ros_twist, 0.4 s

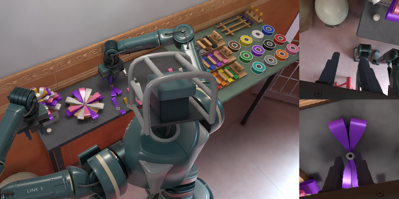R 490 -115 813, 0 0 -100, -3 -100 0, 22. L 340 305 949, 1 0 -100, -6 -100 0, 35. Base. Camera -297 422 1943, 42 -44 -79, -61 -78 11

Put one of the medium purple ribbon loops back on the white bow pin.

right_twist: {linear: {x: 0.042, y: 0.167, z: 0.120}, angular: {x: 0.00, y: 0.00, z: -0.38}}
right_gripper: {position: 0.032}
left_twist: {linear: {x: 0.000, y: 0.000, z: 0.000}, angular: {x: 0.00, y: 0.00, z: 0.00}}
left_gripper: {position: 0.035}
cmd_vel: {linear: {x: 0.000, y: 0.000}, angular: {z: 0.000}}
